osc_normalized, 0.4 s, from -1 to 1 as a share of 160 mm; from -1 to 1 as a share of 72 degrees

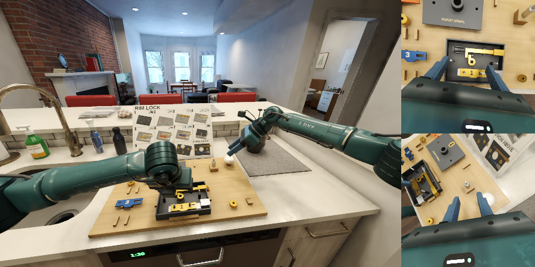R 619 -203 1047, 25 61 -75, 92 -39 0, 39. L 475 26 1006, 48 -4 -88, -13 -99 -2, 86. Base. Camera 121 -12 1359, 90 -11 -41, -13 -99 0

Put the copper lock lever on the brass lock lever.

[0.000, 0.000, 0.000, 0.000, 0.000, 0.000, 0.28, 0.230, 0.302, 0.038, 0.040, 0.039, -0.216, -0.57, 0.000, 0.000, 0.000]
